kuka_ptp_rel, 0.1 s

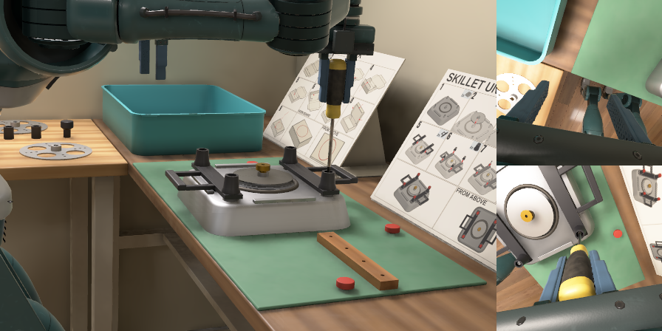R joints 90 32 -77 78 -93 102 161, 540 -177 1035, 0 0 -100, 91 -41 0, 29. L joints 90 67 -81 116 -87 97 -132, 400 296 1011, 1 -1 -100, 0 -100 1, 80. Torso joints 400. Base. Camera -233 -1226 1241, 49 84 -25, 87 -49 6

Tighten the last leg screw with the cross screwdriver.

R: PTP_REL {A1 0.26, A2 0.01, A3 0.06, A4 0.11, A5 0.07, A6 0.21, A7 -1.71}
R: GRIP(0.1)
L: PTP_REL {A1 -0.04, A2 -1.34, A3 0.45, A4 -0.31, A5 1.15, A6 -0.20, A7 2.69}
L: GRIP(40.3)
